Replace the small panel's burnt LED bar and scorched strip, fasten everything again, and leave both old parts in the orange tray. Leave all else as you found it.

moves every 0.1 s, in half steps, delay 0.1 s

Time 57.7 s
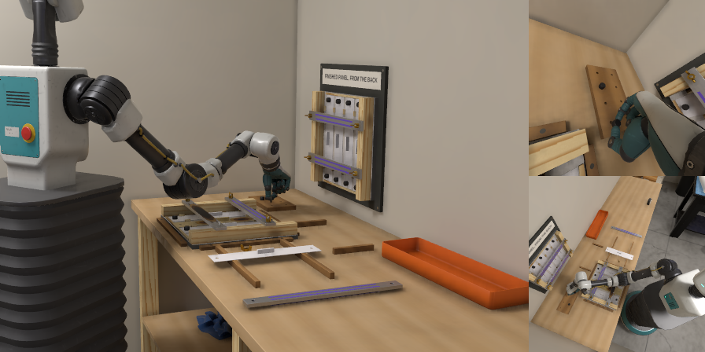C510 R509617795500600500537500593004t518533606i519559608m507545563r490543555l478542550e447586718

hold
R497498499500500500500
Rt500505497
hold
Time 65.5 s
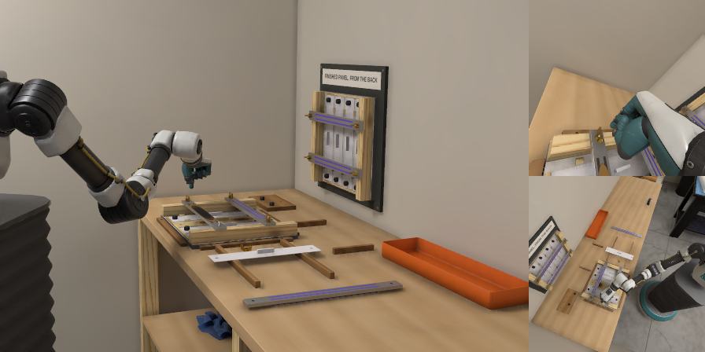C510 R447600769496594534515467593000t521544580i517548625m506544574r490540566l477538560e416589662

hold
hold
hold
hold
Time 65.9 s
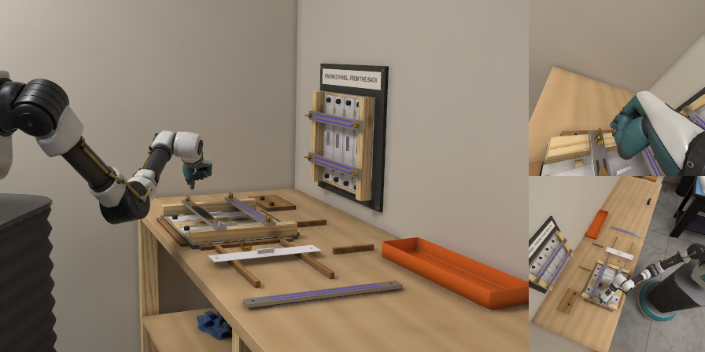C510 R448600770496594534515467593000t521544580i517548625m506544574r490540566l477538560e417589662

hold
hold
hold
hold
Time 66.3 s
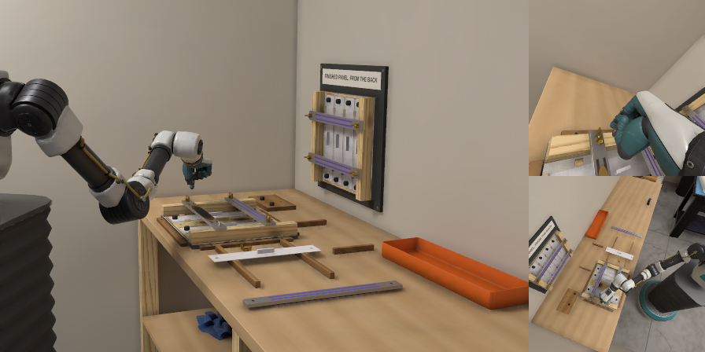C510 R448600770496594534515467593000t521544580i517548625m506544574r490540566l477538560e417589662

R496502500
R496510500
R496510500
hold
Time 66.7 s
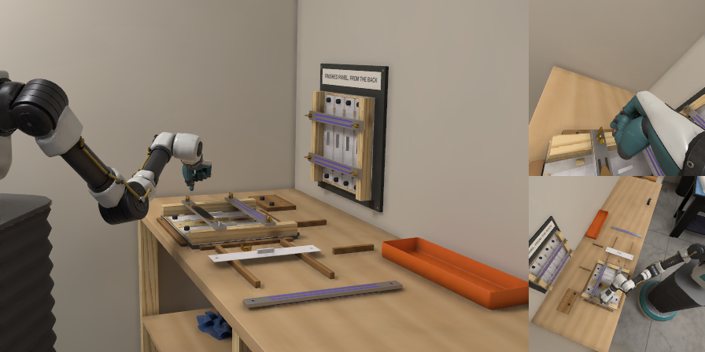C510 R447602770496594534515467593000t521544580i517548625m506544574r490540566l477538560e416590662

hold
R497496499
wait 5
R500506496
R502516493502498499500
R503526492
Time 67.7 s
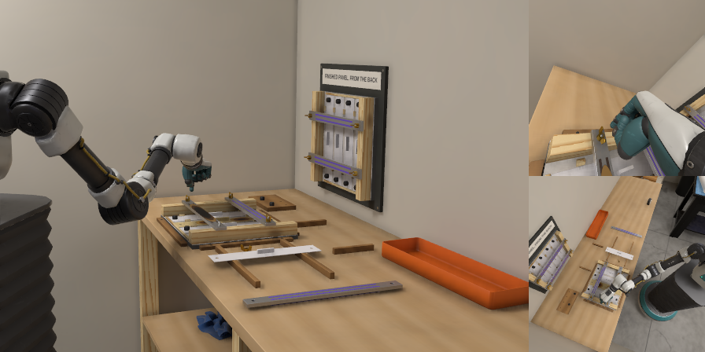C510 R447602770496594534515467593000t521544580i517548625m506544574r490540566l477538560e416590662

R500526496
R494518502
R484508508
R475498507
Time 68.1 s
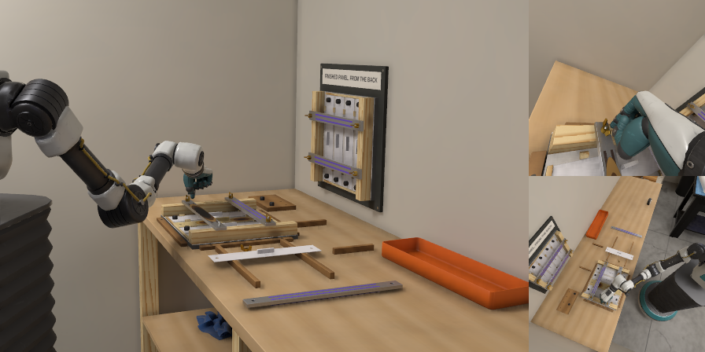C510 R448608770496594534514467593000t521544580i517548625m506544574r490540566l477538560e416591660

R467496502
R467496491
R468496482
R475496473
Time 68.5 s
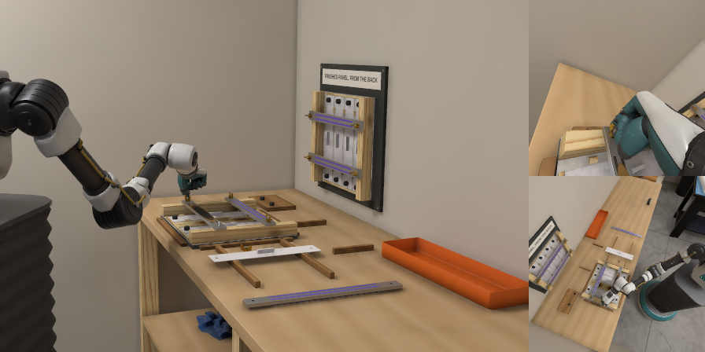C510 R443608770496594535515466593000t521544580i517550625m506544574r490540566l477538560e412593660

R486496469i501497499
R503496469i501496499
R516496475
R526496484
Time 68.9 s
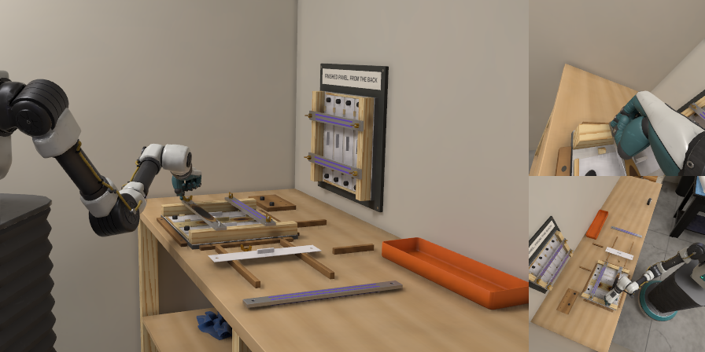C510 R440608765496594535514466593000t521544580i517551626m506544574r490540566l477538560e412596655

R532496494i500494498
R532496505
R531496514
R522494524
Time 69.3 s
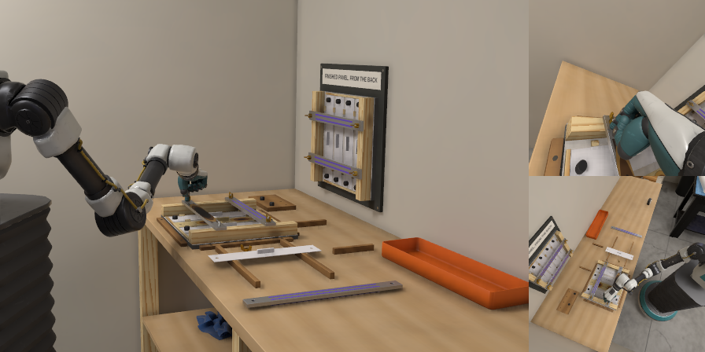C510 R445608764495594534514467593000t521544580i518545624m506544574r490540566l477538560e417594654

R509496529
R492494529
R478494526
R467494515i499503501
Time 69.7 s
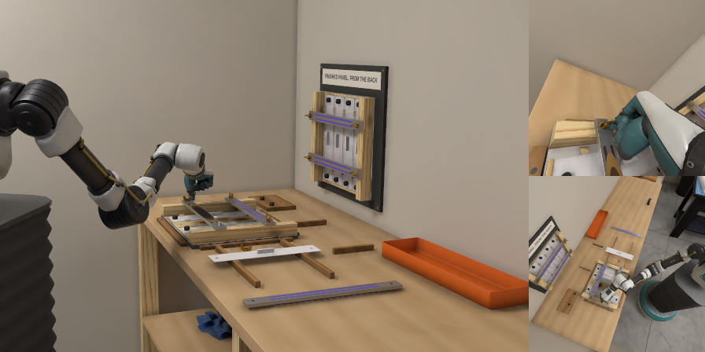C510 R449608769496594534514467593000t521544580i518543623m506544574r490540566l477538560e416591659

R463494503i499504501
R462496489i499503501
R466496479i499503501
R476498471i499503501
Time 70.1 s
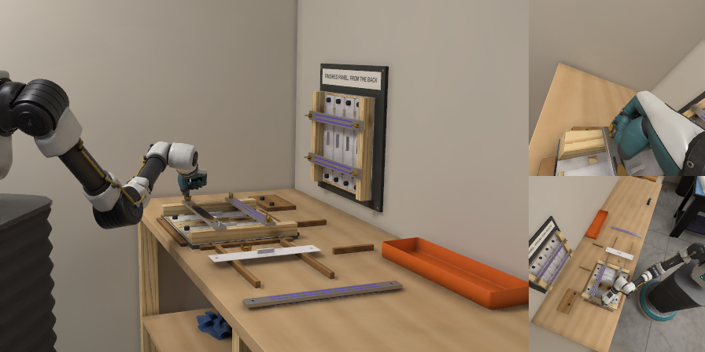C510 R443608770496594535514466593000t521544580i517547624m506544574r490540566l477538560e412593660

R491498469
R506498470i500498499
R516496475i500497499
R527496486i500498499
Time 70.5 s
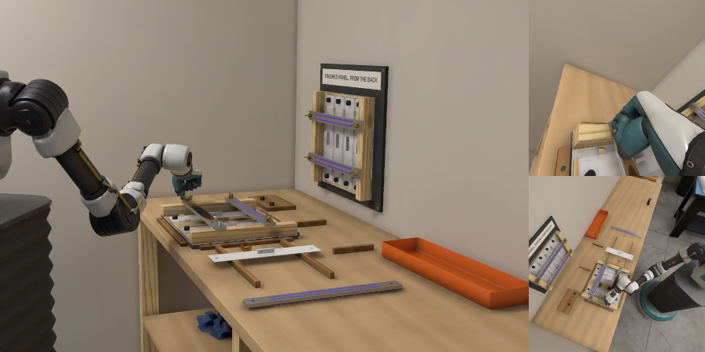C510 R441608765496594535514466593000t521544580i516553626m506544574r490540566l477538560e412596655

R535496496
R536496506i500498500
R533498515
R519496527i499502501
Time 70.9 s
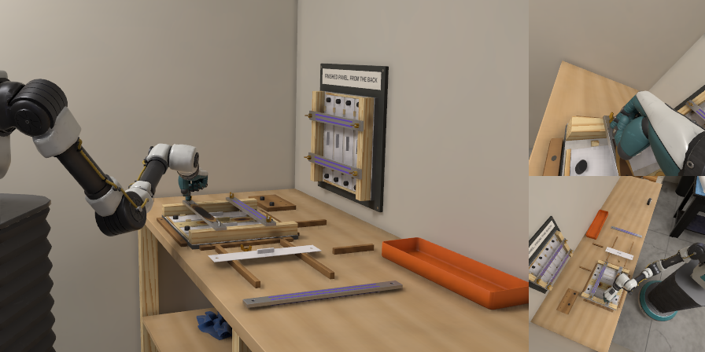C510 R445608764495594534514467593000t521544580i517548624m506544574r490540566l477538560e417594654

R505496530i499500500
R488494530i499502501
R475494524i499504501
R466494513i499505502
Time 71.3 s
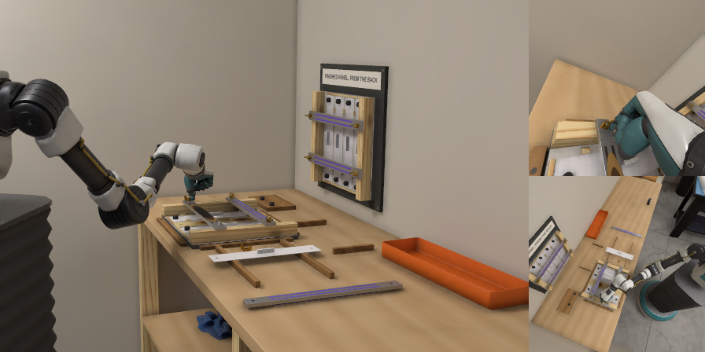C510 R449608768496594534514467593000t521544580i518543623m506544574r490540566l477538560e416591659

R460494502
R462494489i499503501
R466494479
R481496471
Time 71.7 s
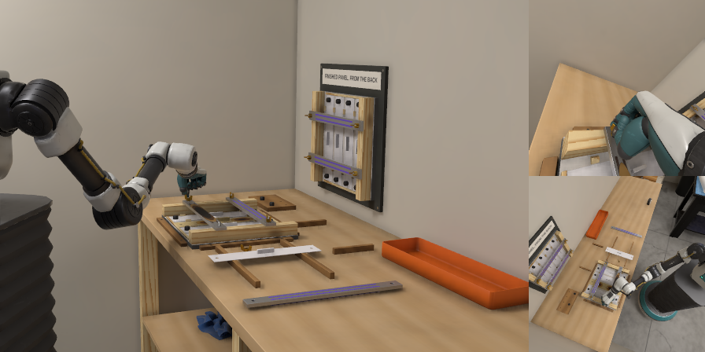C510 R443608770496594534514466593000t521544580i517550625m506544574r490540566l477538560e412593660

R493496471i500497499
R510498470
R521498477i500496499
R529496487
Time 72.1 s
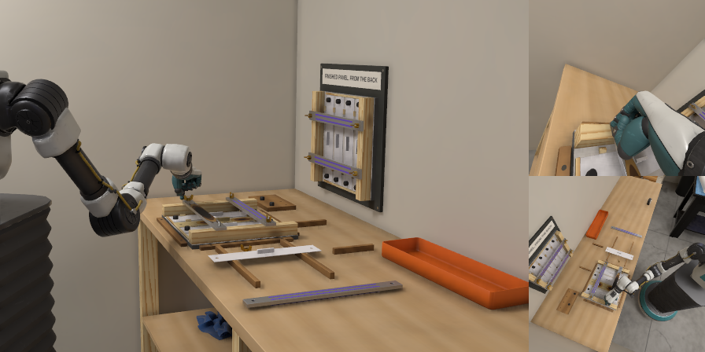C510 R441608765496594535514466593000t521544580i517551625m506544574r490540566l477538560e413596655

R532496499i501496499
R531496510
R527494520
R516494526
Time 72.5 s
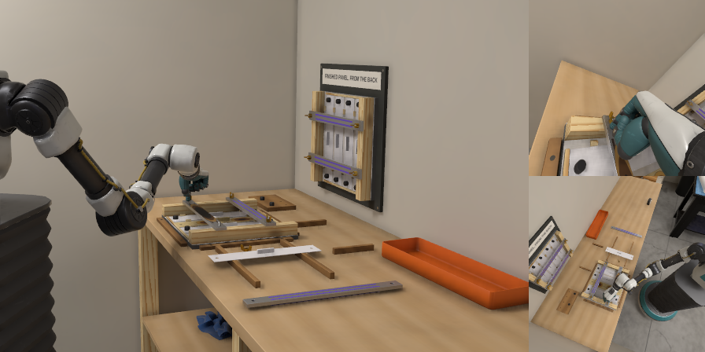C510 R446608764495594534514467593000t521544580i518545623m506544574r490540566l477538560e417594654

R502494529i499503501
R487494528
R474494523
R464494512i499506502
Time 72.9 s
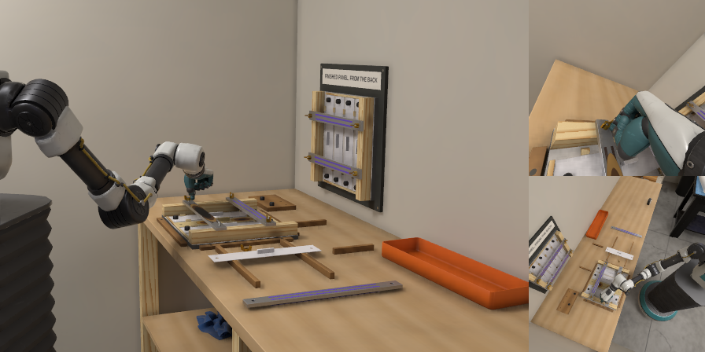C510 R449608769496594534514467593000t521544580i518543623m506544574r490540566l477538560e416591660

R458496501i499504501
R461496487
R467496476
R484496470
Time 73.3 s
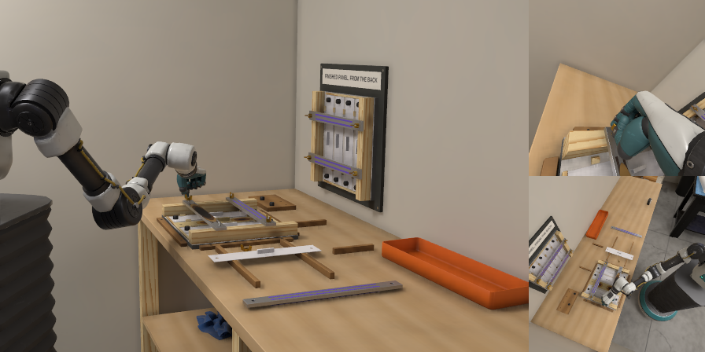C510 R442608770496594534514466593000t521544580i517551625m506544574r490540566l477538560e412593660

R497496469
R513496472i500496499
R524496478i500497499
R536496488i501495498
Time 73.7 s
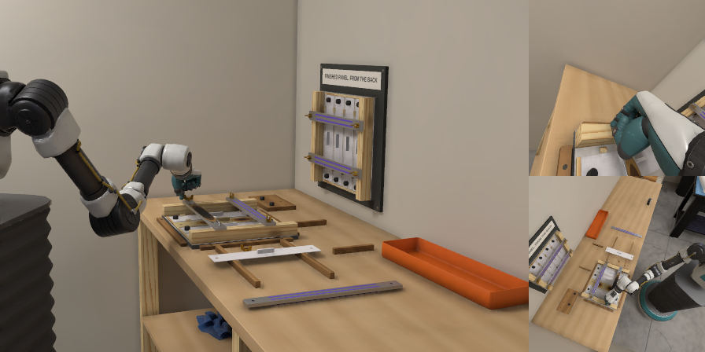C510 R440608765495594535514466593000t521544580i517550625m506544574r490540566l477538560e413596655

R540496500i500499499
R533496515i499502501
R524496525i499504502
R510496533
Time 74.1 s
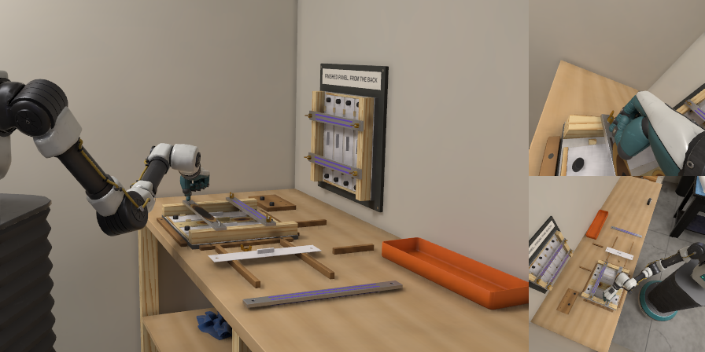C510 R447608764496594534514467593000t521544580i519538620m506544574r490540566l477538560e417594654

R496496536
R480496531i498508504
R465496526
R451496516
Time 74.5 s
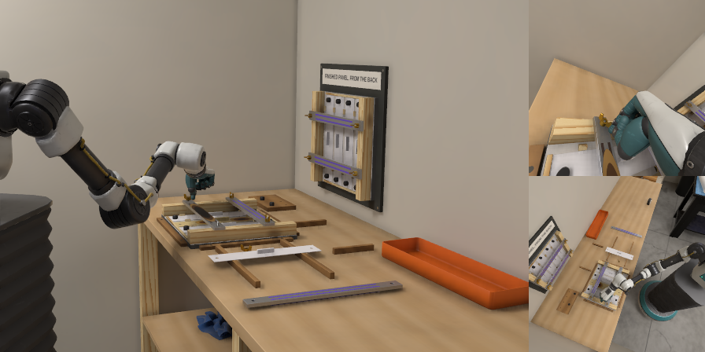C510 R450608768497594534514467593000t521544580i520536619m506544574r490540566l477538560e417591659

R446496505i499504501
R452498486i500499499
R470496471i500496498
R490496463i500494498
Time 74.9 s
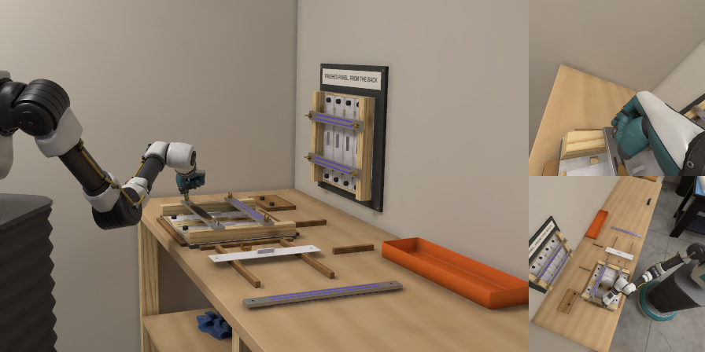C510 R441608771496594534514467593000t521544580i516554626m506544574r490540566l477538560e411593660

R505496468i501496499
R515498477
R521498488i500497500
R522496496i500498500
